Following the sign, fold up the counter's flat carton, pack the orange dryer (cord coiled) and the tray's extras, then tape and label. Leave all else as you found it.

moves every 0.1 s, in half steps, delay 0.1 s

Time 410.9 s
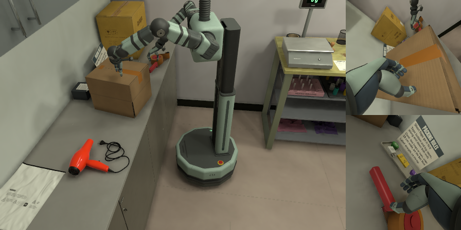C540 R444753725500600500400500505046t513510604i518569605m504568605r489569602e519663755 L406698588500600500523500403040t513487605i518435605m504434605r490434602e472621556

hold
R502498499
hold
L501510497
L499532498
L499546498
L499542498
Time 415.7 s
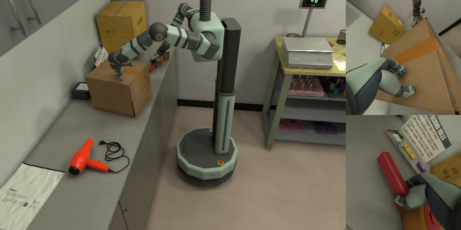C540 R445768726500600500401500511015t515525603i517555605m505552605r489549602e507666753 L405706588499600500523500403040t512487605i516436605m504434605r490434602e469627557

Rt504543471 Li501499500m500499501
R499500498r501491496 Lt502497500
R497500499 Lt503497500
R497500497r501493497 Li501499501
Rt504544470r501495498 Lm499500501
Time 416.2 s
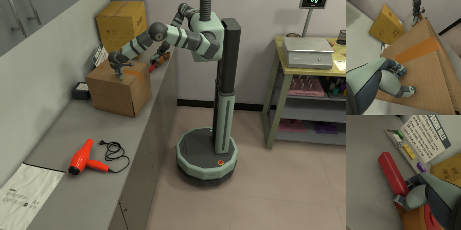C540 R445768726500600500401500511015t515525604i517555605m501550605r489546602e507666753 L405706588499600500523500403040t512487604i517435605m504434605r490434602e469627557

R499500498 Li501498500
R499500498
R499498498498500501500
R500484496494500507500
R502466490486498513500t502544470 Li499500500
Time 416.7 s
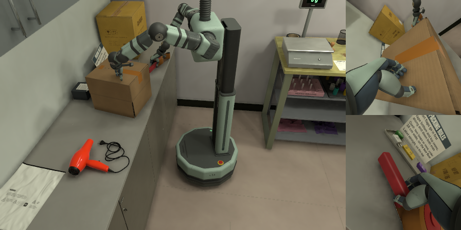C540 R445768725499600499401499511015t515525604i517555605m501550605r489546602e507666753 L405706588499600500523500403041t513487604i518434605m504434605r490434602e469627557

R502448484480496519500 Li499501500m499500501
R502434480473496524500
R503432475471496525500
R501434471471496525500
R500438470471498525500
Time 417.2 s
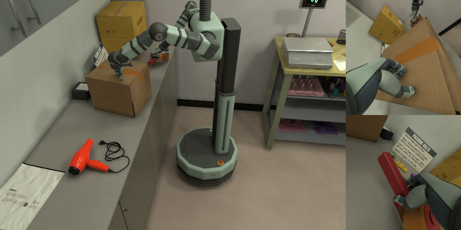C540 R445754721482596477402483509015t515525604i517555605m501550605r489547602e521664755 L405706588499600500523500403041t512487604i517434605m503434605r490434602e469627557

R503442471472498527500
R506446474472496527500e522494500
R510448476471496525500
R513452484471496525500t502544471m504483491r501495498
R517454493472496527500
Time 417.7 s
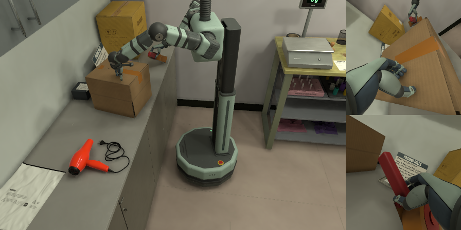C540 R446739714463580453407465514015t515525604i517555605m501550605r489547602e530662755 L405706588499600500523500403041t512487604i517434605m503434605r490434602e469627557

R524458505472496527500 Li500501501
R529462516471498525500t501544471m505482490
R533468527471498525500 Lt503496500
R535472533471498525500 Li501501500
R538476538471496525500
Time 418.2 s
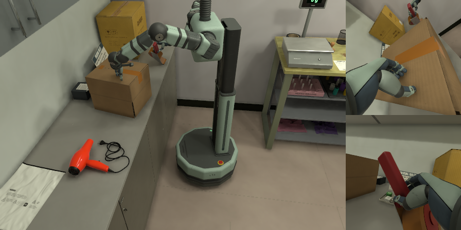C540 R453729717449555434417450523015t514525604i517555605m502550605r489547602e533663755 L405706588499600501523501403040t513487604i517434606m503434606r490434602e469627556

R539478542474496526500m502483491
R542484543474496526500e555566481 Lt502497500
R545488544472496527500e587584465 Lm499499500
R545494546471496525500m499484491e586602451
R543498545471496525500e564608441
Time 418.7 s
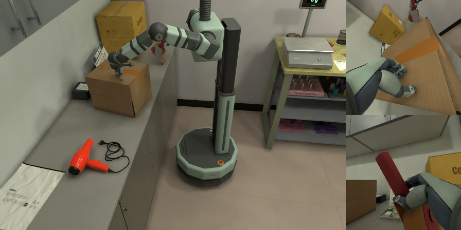C540 R463724729442525422428439534015t514525604i518554605m506551606r489548603e542676751 L405706588499600500523501403040t513487604i518434606m503434605r490434602e469627556

R533494538473496522500
R521486530477496518500t502544471m502482490r501492496 Lt501498500
R492456512485494506500 Li500502499
R463426490495492493500
R445408471502490488500i499471485r501492496
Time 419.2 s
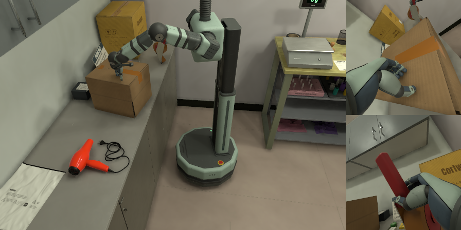C540 R466715736445502416433440543015t512524604i517554605m502550605r489547602e550689744 L405706588499600500523500403039t513486604i518435605m503434605r490434602e469627556

R441408462502492488500 Lm501500500
R439410458502492488500e454394539 Li500499501m501500501
R437414453500492489500
R437416448501492491500 Lt500499500
R438418446501492491500 Li499498500
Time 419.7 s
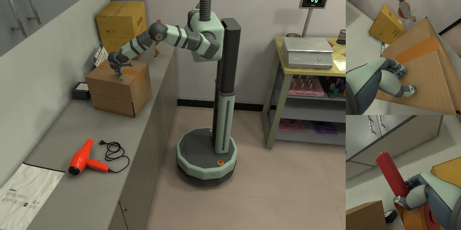C540 R452696726452507413424447538015t512524604i517554605m502550605r489547602e541667753 L405706588499600500523500403039t514486604i518436605m503434605r490434602e469627557

R438420446501494493500
R437422444500494496500
R438426439500494496500 Lt499499501i500498501
R437428438500494496500 Lt499500501
R435432434501494497500
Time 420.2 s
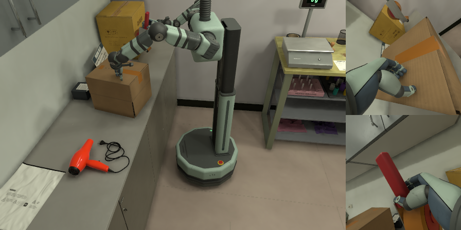C540 R435677711458510410418453533015t512524604i517554605m502550605r489547602e538659754 L405706588499600500523500403039t514486605i517435605m503434605r490434602e469627556

R436434431501494497500 Li500498500
R436438429499496498500 Lt498500500m501501500
R435442428499496498500 Lt498501500
R434446426 Li501497500
R435448423500496500500
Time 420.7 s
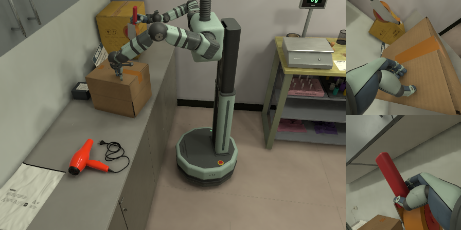C540 R419662693463510408415456529015t512524604i517554605m502550605r489547602e523660756 L405706588499600500523500403039t513486605i517435605m504434605r490434602e469627557

R434452421
R434456419500498500500 Lt497501500
R433458418499498503500 Lm500500501
R433462418499498503500 Li500498500
R433466418499498503500
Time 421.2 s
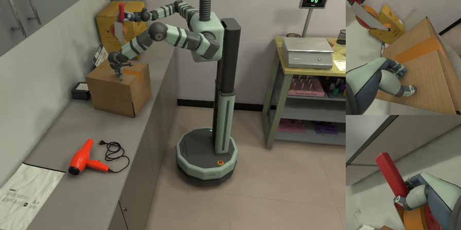C540 R401651673466509406414456527015t512524604i517554605m502550605r489547602e499659751 L405706588499600500523500403040t514486605i518434605m504435605r490434602e469627557

R432472416499500503500
R429476415498500505500 Lm499499501
R429480415498500505500 Lt497501499m499499500
R428486417498502505500
R428492417498502505500e421508416
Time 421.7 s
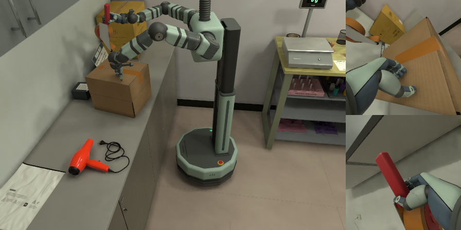C540 R383645651467506406415455527015t512524604i517554605m502550605r489547602e475657737 L405706588499600500523500403041t513487604i518433605m503435605r490434602e469626557

R427502418496502506500e425520410 Lt497500500i500500501
R425510421496504506500 Li500501500
R433512433496504506500 Lm500498501
R444512445497504503500
R467510468499504503500
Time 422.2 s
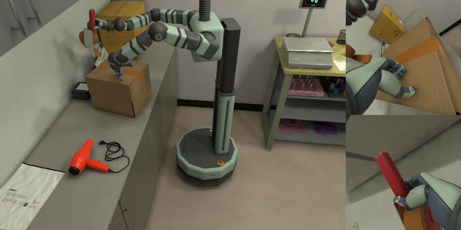C540 R364646632464501407418452531015t512524604i517554605m502550605r489547602e457660714 L405706588499600501523501403041t513487604i517433605m503435605r490434602e469626557

R490502487499502503500 Lt497500501
Li500501500m501498501
Li500502500
hold
hold
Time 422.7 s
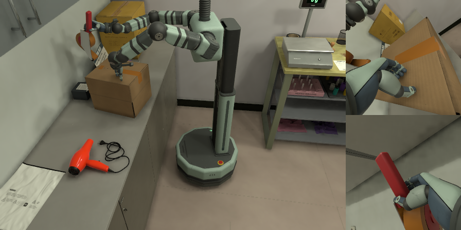C540 R361647629463500407418452532015t512524604i517554605m502550605r489547602e455662707 L405706588499600500523500403041t512488605i517434605m503435605r490434602e470626557

R474508505498500494500
R447518509495500487500 Li500501501m500497501
R427530513495500483500
R425534512495500483500 Lt498499500
R444556511494500485500
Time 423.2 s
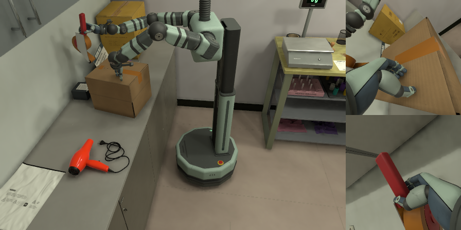C540 R350652632464500407414461534015t512524604i517554605m502550605r489547602e452663699 L405706588499600500523500403041t512488605i517435606m504434605r490434602e469626557

R474588505495500489500
R495602504495502489500 Li501501500
R502590504495502487500 Lt499499500
R502560506492502482500
R505528502490500472500
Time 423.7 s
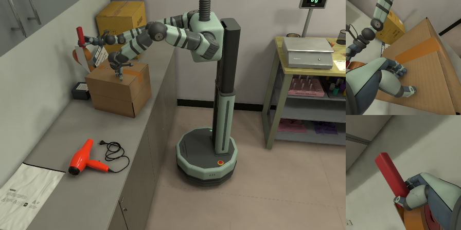C540 R344674633463499407410475536015t512524604i517554605m502551605r489548602e451673686 L405706588499600500523500403041t512487605i518435606m504434605r490434602e470626557

R506502504488500466500e502486540 Li500501499
R506496504487500464500m502482490r502490495 Li500501499m499499500
R506498504486500462500 Lt499499499
R506496504486500462500i499474487r502489495 Li500499500
R506494504484500463500i499476488m501483491
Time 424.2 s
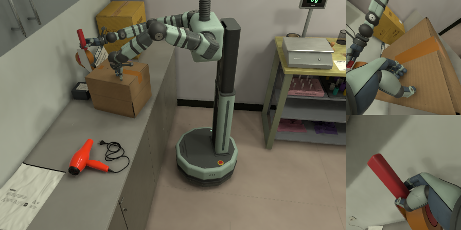C540 R345676634463500407407508537015t507523603i518550604m504551605r488551603e452671694 L405706588499600500523500403041t512488604i518436605m503434605r490434602e469626557

R506496504484500463500
R505498502486500462500t513546472i499479489r502486494
R505496502486500462500i499482490m504480488r503485493 Lt500498501i499498501m500500502
R505496502486500462500t520547472i500484491
R506494500484500463500
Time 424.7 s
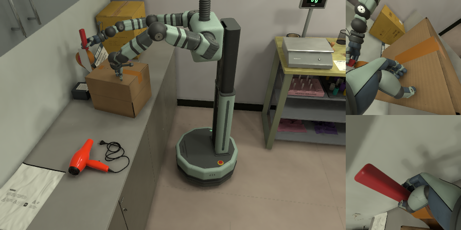C540 R345675636463500407417545533012t497523602i518545602m503551605r490556604e451663695 L405706588499600500523501403041t512488604i518435605m503434605r490434602e469626557

R505490502487500469500t523546472i499486493m501483491r500483492
R506484500491500478500t526546472i501488494 Li500498500
R506476498495500487500 Lt500497500
R506474498t529545471i499488494m498484492r499480491
R507470495i496488493r499480491
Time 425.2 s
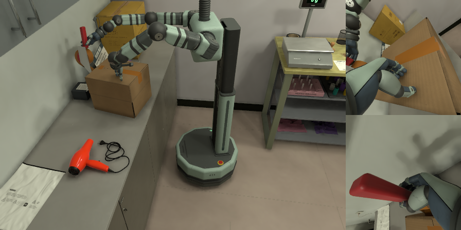C540 R345672636462500407425559530009t495525601i521542602m506551605r492560604e451658692 L405706588499600500523501403041t512488605i517434605m504434605r490434602e470626557

R507470495t530545470m500482490
R507472495t532545470i501491495m503479488r500482492
R508476494i499490495 Lt500496500m499500501
R508484494
Rm500480490r499482493 Li501500500
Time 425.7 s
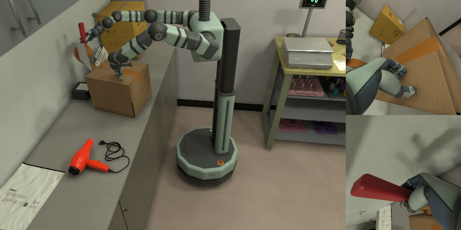C540 R345665636462500407425559530010t494526600i516544602m505552605r491561603e451654691 L405706588499600500523501403042t512488605i517434605m503434605r490434602e470626557

Ri501490495m499482490
hold
hold
R507504495 Lm500499500
R507512497 Lt501495500i500501500
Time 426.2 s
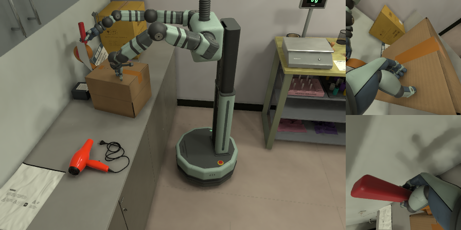C540 R345665636462500407425559530009t494526600i515544602m507551605r490561603e451653691 L405706588499600500523500403042t512488605i518434605m503434605r490434602e470626557

R506522498t531545469i501491496r499483493
R506528500
R507532497 Li499502500
R508534499
R506532500 Lm499500501
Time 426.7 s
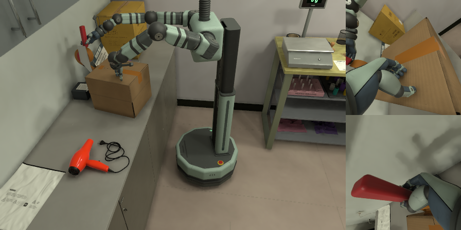C540 R345672636462499407425559530009t494526600i516545602m508551605r490562603e451658693 L405706588499600500523500403042t512487605i518433605m503434605r490434602e470626557

R506530500i501490496m497482490 Lt501495499
R506514498 Lm500501500
R506494498 Li499503499
R507478495500498496500 Li499503500
R507472495i500489495m502481490r500484494 Lt501496500
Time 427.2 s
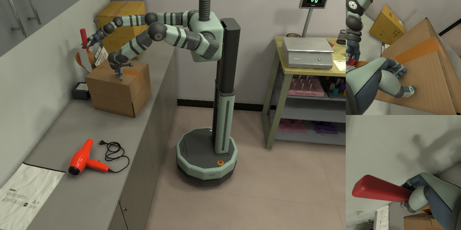C540 R345674637462500407425559530010t493526600i517544603m502552605r489562603e451659693 L405706588499600500523501403040t513486604i517435605m504434605r490434602e469626557

R508468494
R508470494
R508470494i498488494m501480489
R507470495 Lt501497500m499500501
R512476493502498504500
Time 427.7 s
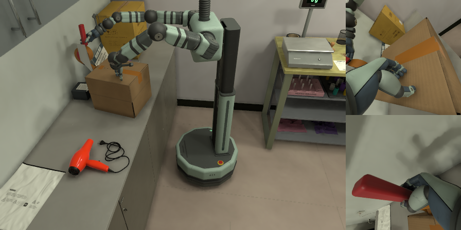C540 R345667636463500407425559530009t493527600i516545603m503552605r490562603e451655692 L405706588499600500523501403039t513486604i517435605m503434605r490434602e469626557

R523482488506498515500i502491496m502481490r500485494 Li500501500
R532490484510498524500e507530547 Lt501497501m500500501
R536492483512500529500
R535494481513500531500i501488494r500486495 Lt501498501i501501500
R536494478514498533500 Li501500500
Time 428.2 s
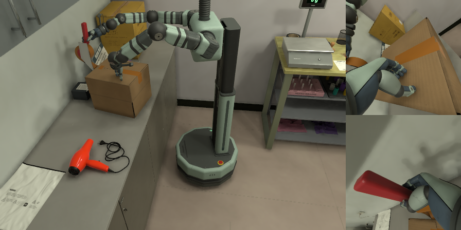C540 R351664633463500407415540534011t495527600i516547604m502553606r489561602e453659701 L405706588499600500523500403039t513486605i517435605m503435605r490434602e469626557

R536494478512498534500i500485492 Li500499500
R537494480512500534500
R535494481514500533500i498482491r501487496
R536492478514498533500i493481489m503479488
R535494479514498533500 Lt501499499
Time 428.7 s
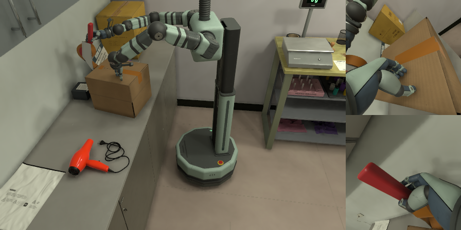C540 R360662629463500407407507537012t499526601i521548604m502554606r488559602e455664708 L405706588499600500523500403039t513486605i517435605m503435605r490434602e469626557

R536494478512500534500i498481490m503480489
R539496479511500530500
R542500480511500526500e504522505 Lt500499500m499499500
R543502480511498526500e503522503
R543504480510498524500
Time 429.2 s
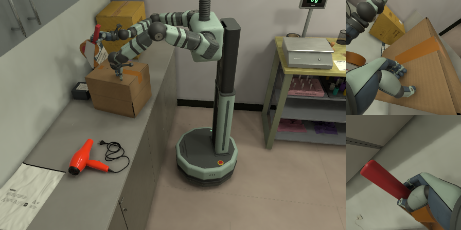C540 R369662624463500407410476536014t502525602i517550604m503553606r488557601e457668711 L405706588499600500523501403039t513486604i517435605m503434605r490434602e469626557

R542504480509500522500 Lt501500500
R540508481509500520500 Li501500500
R538510482508500518500 Lt501500501m500499501
R534510483506498515500
R534508483504498514500 Lt500501501
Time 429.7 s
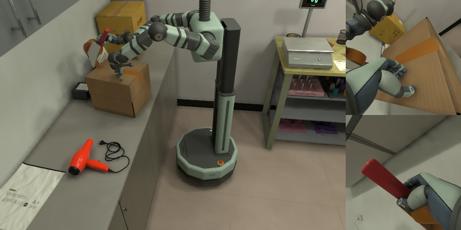C540 R379664620463500407417455533014t503525602i516550605m503553605r488557601e458672711 L405706588499600500523501403039t513486604i518434605m503434605r490434602e469626557

R535508485505500513500 Lm500499501
R531506487504500509500
R524504490502500506500
R515504494501500502500 Li499500500
Lt500502500
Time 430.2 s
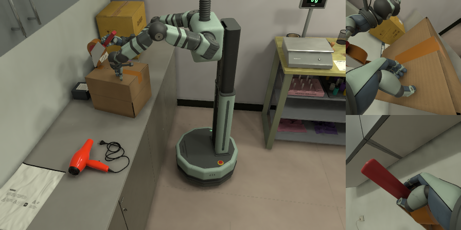C540 R387665617463499407422445531015t504525603i516551605m503553605r488556601e458674711 L405706588499600500523500403039t513486605i518434605m503434605r490434602e469626557

hold
R499502498 Lm501499500
hold
R505502496 Lt500502501m501499501
R512504493500500500500 Lt500503501
R523504488501500502500
R532506482
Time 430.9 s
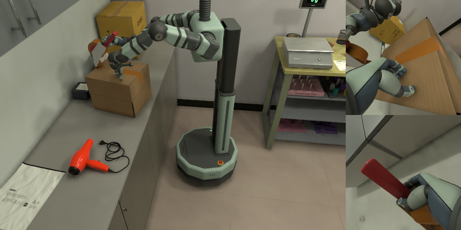C540 R388665617463500407423445531015t504525603i516550605m503553605r488556601e458674711 L405706588499600500523500403039t513486605i517434605m504434605r490434602e469626557

R535504481502500499500
R537504480501500502500t522546467i500478489m501480489r501492498 Lt500503500
R536504483
R538504482e503516497
R536500483
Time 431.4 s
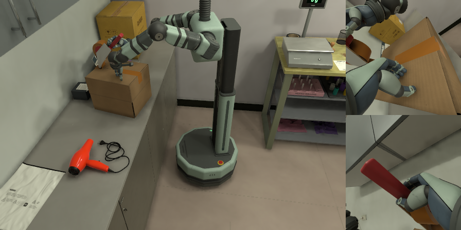C540 R398666613463500407425442530015t506524603i518550605m503553605r489556601e458677710 L405706588499600500523500403040t513486604i517434605m504435605r490434602e469626557

R536500483i498477488 Lt500504500i501500500
R537500484
R539502484
R538502482 Lm500498501
R538500482 Lm499498501
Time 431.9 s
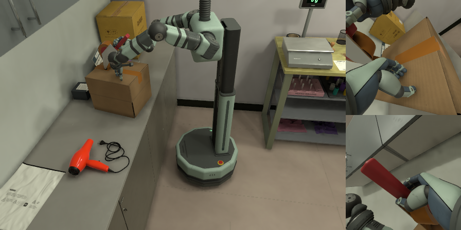C540 R407666609463500407425442530015t506524603i518550605m503553605r489556601e458679709 L405706588499600500523500403040t513487604i518435605m504435605r490434602e469626557

R536500483
R536500483 Lt499504501
R536502483
R537502484 Li500499501
R533502486 Lt500504501
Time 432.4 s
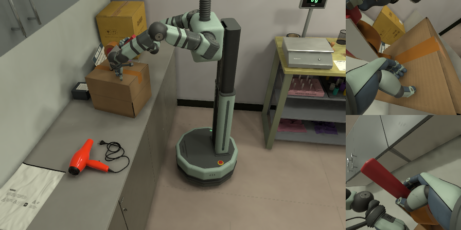C540 R416666605463500407425442530015t506524603i518550605m503553605r489556601e458682706 L405706588499600500523500403040t512487604i518435605m503435605r490434602e469626557

R527500487 Li499500500m500497501
R518502490
hold
Lt501505500
Lm501497500
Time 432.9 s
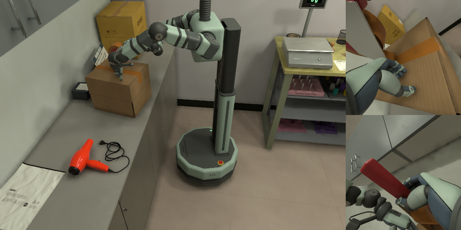C540 R422667603463500407425442530015t506524603i518550605m503553605r489556601e458684703 L405706588499600500523500403039t512486605i517435605m503434605r490434602e469626557

R499500498
R497498499501500502500e502502506
R492496501504500509500e501498508 Li501500500m500498501
R486492504507500517500e500490511
R483488505510500524500 Li501499500
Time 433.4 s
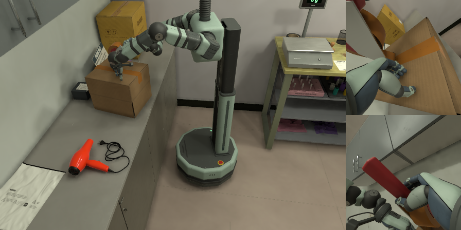C540 R421666603463500407428437529015t508524603i518551605m503552605r489555601e458684704 L405706588499600500523500403040t512487604i517435605m504433605r490434602e469626557

R478476509509500520500 Lm500499501
R474460515504500509500i499474487r500495499
R479442528499500498500
R493436540495500489500t508544468i500470484m502483490r501498500 Lm499499501
R507436543494500485500t501539473m502486492r501498500
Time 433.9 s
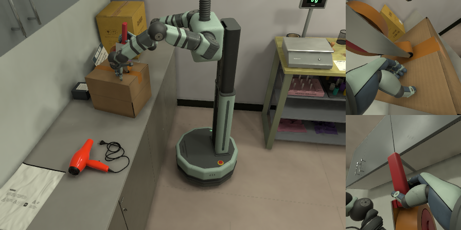C540 R415657608463500407435429526006t530531601i515555606m503544602r489548599e458676709 L405706588499600500523500403041t512488604i518434605m504434605r490434602e469626557

R510444539495500487500t490531480i503469484m501497499r501498500 Li499499501
R508466525497500493500t486532478i503469484m501496500
R504482509 Lt502503501
Rm501494498r500498500
hold
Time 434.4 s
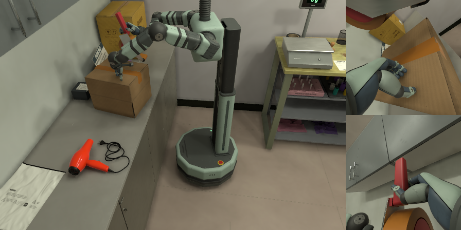C540 R417647615463500407430435528000t536538598i514553605m503539600r490546600e460668718 L405706588499600500523501403041t512488605i518434606m503434606r490434602e469626557

Rt486534476i502468483r500498500
Lt503503500i500499499
R499496503501498502500 Lt503502500
R491480521503494507500r500498500
R484462546504490516500 Lm500498500
R487448573507486521500e545464570 Li500501500
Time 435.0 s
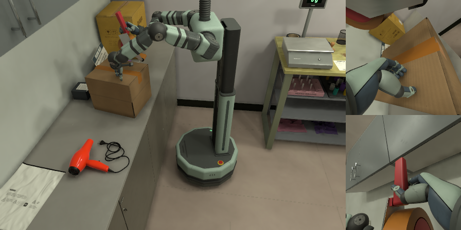C540 R416646616465499406431433526000t536538598i514553605m503538600r490544600e461666720 L405706588499600500523500403042t512488605i518434605m503434605r490434602e469626557

R494444589509486522500i502467483r501497499e559470577
R504446598509490520500e569470575
R516452600510494518500e575478570 Lt501493499i500504500m500501500
R527462599511498515500e584484565 Lt501483497i500508499m500504499
R534472601510502513500 Lt502475494i499513498m500507499
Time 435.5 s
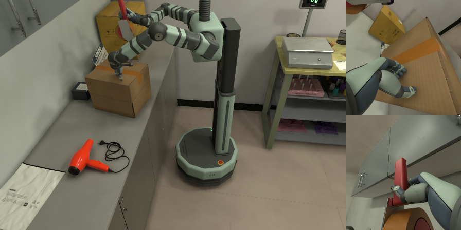C540 R415633639474500403442420515000t537537598i514553605m503537600r490542599e477659739 L405706588499600500523500403042t513488604i518434605m503434605r490434602e469626557

R543484601509506511500 Lt502478495
R546494600508508510500 Lt501493499i500508499m500502500
R553504595510510509500 Lt499519504i501494501m500494501
R556512592510512509500 Li502491502m500491502
R557522589510514509500 Li502491502m500491502
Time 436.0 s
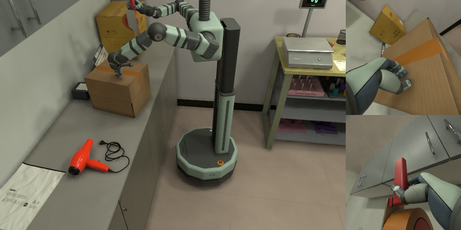C540 R425630667468506405451413511000t537537598i514553605m503537600r490541599e504658753 L404707589499600501523501403018t514471602i516440604m503440604r490434602e469627556

R554534588509516507500 Lt498514502i502493502m500493502
R551546585509518505500 Lt498512501i502495501
R551554580509518507500t486535475i502467483m501494497 Lt498512501
R549560575508518508500 Lt499511501
R547568571508518508500e578496485
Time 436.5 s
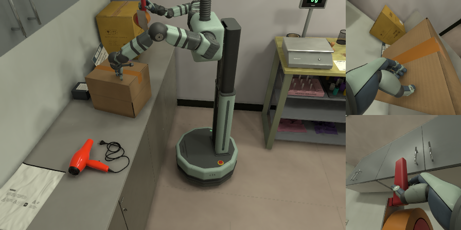C540 R439640690454510412458410511000t537537598i514553605m503537601r490541599e534662755 L405706588499600501523501403039t513485604i518433606m504433605r490434602e469627556

R545574566508518508500 Li500498500
R541578561508518508500 Lt499507500
R538582555508518508500 Lm499498500
R535588553508518508500 Li499499500
R534594549506518508500 Lt500504500
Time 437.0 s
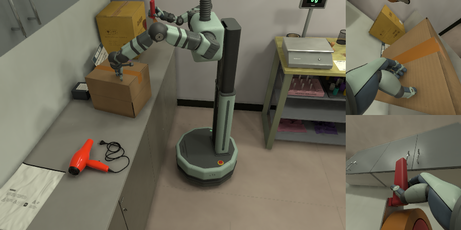C540 R450660709439511421467406512000t537537598i514552605m504537601r491541599e550662751 L405706588499600500523500403045t512490605i519433606m504433605r490434602e469627557

R530596546504518509500 Lt500502500i499500500
R526598541504518509500 Lt500501500m500499501
R524598537506518510500
R523600534506518510500 Lt501499500i500501500
R522604532504518509500 Lm500499501
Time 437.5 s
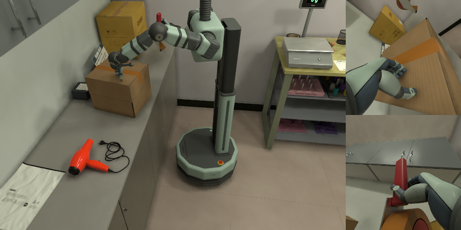C540 R458686722426508433477404513000t537537598i514552605m504537601r491541599e550672750 L405706588499600500523501403046t512491604i518433605m503433605r490434602e469627556

R519606529502516510500 Lt501497501i499501500
R515606524502516510500 Lm500500501
R510606518503514507500 Lt501496501i499502500
R503598507504508505500 Lt501495500
R488570488511502495500
